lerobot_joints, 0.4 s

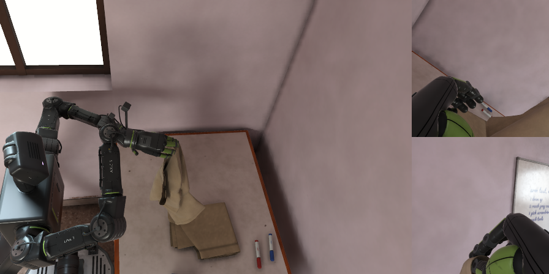R joints 121 5 -65 81 33 -104 98, 540 16 675, 76 22 -61, 60 -59 54, 0, tips 16 39 125, 22 51 126, 9 51 126, -12 47 122, -28 49 110. L joints -20 75 20 132 60 -18 103, 451 234 357, 37 -91 -17, -93 -38 0, 68, tips 15 -5 124, 21 -88 125, 4 -88 125, -13 -88 122, -27 -87 110. Torso joints 462. Base. Camera 399 -751 1673, 20 61 -77, 98 -16 13
{"right_j1.pos": 120.6, "right_j2.pos": 5.3, "right_j3.pos": -64.6, "right_j4.pos": 80.9, "right_j5.pos": 33.0, "right_j6.pos": -104.5, "right_j7.pos": 98.4, "right_grip.pos": 0, "right_thumb_x.pos": 15.9, "right_thumb_y.pos": 38.7, "right_thumb_z.pos": 124.7, "right_index_x.pos": 21.8, "right_index_y.pos": 50.5, "right_index_z.pos": 125.8, "right_middle_x.pos": 8.6, "right_middle_y.pos": 51.4, "right_middle_z.pos": 126.4, "right_ring_x.pos": -12.4, "right_ring_y.pos": 46.6, "right_ring_z.pos": 121.9, "right_little_x.pos": -27.9, "right_little_y.pos": 48.7, "right_little_z.pos": 109.5, "left_j1.pos": -19.7, "left_j2.pos": 75.3, "left_j3.pos": 20.1, "left_j4.pos": 132.0, "left_j5.pos": 60.2, "left_j6.pos": -17.8, "left_j7.pos": 103.2, "left_grip.pos": 71, "left_thumb_x.pos": 15.2, "left_thumb_y.pos": -4.9, "left_thumb_z.pos": 124.2, "left_index_x.pos": 21.0, "left_index_y.pos": -88.4, "left_index_z.pos": 125.4, "left_middle_x.pos": 3.7, "left_middle_y.pos": -88.2, "left_middle_z.pos": 125.2, "left_ring_x.pos": -12.7, "left_ring_y.pos": -88.2, "left_ring_z.pos": 122.0, "left_little_x.pos": -26.7, "left_little_y.pos": -87.1, "left_little_z.pos": 109.8, "t1.pos": 462.2, "forward.pos": 0.0, "left.pos": 0.0, "turn_left.pos": 0.0}

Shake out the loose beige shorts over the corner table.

{"right_j1.pos": 125.3, "right_j2.pos": 5.2, "right_j3.pos": -71.1, "right_j4.pos": 73.9, "right_j5.pos": 39.9, "right_j6.pos": -107.6, "right_j7.pos": 110.4, "right_grip.pos": 0, "right_thumb_x.pos": 20.6, "right_thumb_y.pos": 78.7, "right_thumb_z.pos": 102.4, "right_index_x.pos": 18.8, "right_index_y.pos": 27.3, "right_index_z.pos": 113.8, "right_middle_x.pos": 4.6, "right_middle_y.pos": 37.3, "right_middle_z.pos": 119.0, "right_ring_x.pos": -12.4, "right_ring_y.pos": 46.5, "right_ring_z.pos": 121.9, "right_little_x.pos": -27.8, "right_little_y.pos": 48.6, "right_little_z.pos": 109.5, "left_j1.pos": 2.2, "left_j2.pos": 69.7, "left_j3.pos": -0.5, "left_j4.pos": 135.4, "left_j5.pos": 44.6, "left_j6.pos": -27.2, "left_j7.pos": 115.0, "left_grip.pos": 72, "left_thumb_x.pos": 15.2, "left_thumb_y.pos": -4.5, "left_thumb_z.pos": 124.3, "left_index_x.pos": 20.6, "left_index_y.pos": -89.1, "left_index_z.pos": 124.6, "left_middle_x.pos": 3.6, "left_middle_y.pos": -88.7, "left_middle_z.pos": 125.8, "left_ring_x.pos": -12.4, "left_ring_y.pos": -87.8, "left_ring_z.pos": 122.1, "left_little_x.pos": -27.1, "left_little_y.pos": -90.1, "left_little_z.pos": 108.9, "t1.pos": 460.8, "forward.pos": 0.0, "left.pos": -0.1, "turn_left.pos": 0.0}
